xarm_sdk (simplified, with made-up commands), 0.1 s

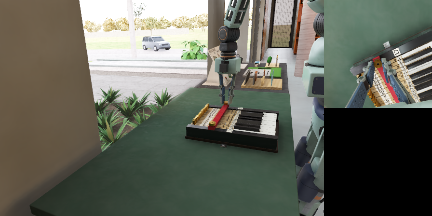R 391 -14 79, 0 1 -100, -98 19 0, 23. Base. Camera 191 1038 405, 42 -85 -32, -90 -43 -5
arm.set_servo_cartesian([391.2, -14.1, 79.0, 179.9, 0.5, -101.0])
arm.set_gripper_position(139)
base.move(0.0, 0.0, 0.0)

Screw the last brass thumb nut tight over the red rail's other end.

arm.set_servo_cartesian([391.4, -15.5, 80.0, 180.0, 0.3, -126.7])
arm.set_gripper_position(0)
base.move(-0.1, 0.1, 0.0)
